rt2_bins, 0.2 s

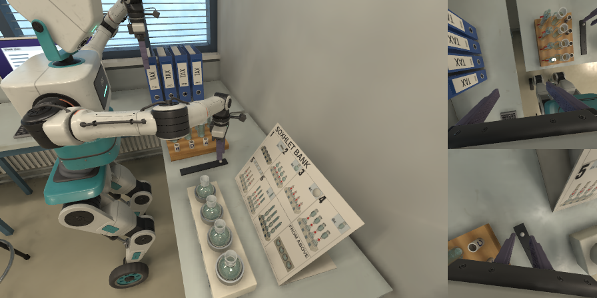R 543 -129 57, 0 0 -100, -50 -86 0, 38. L 300 299 352, 0 0 -100, 0 -100 0, 128. Base. Camera 322 -805 672, 25 73 -63, 95 -31 2

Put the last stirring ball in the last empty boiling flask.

0 127 128 115 128 128 128 178 128 128 128 128 128 128 0 128 128 128
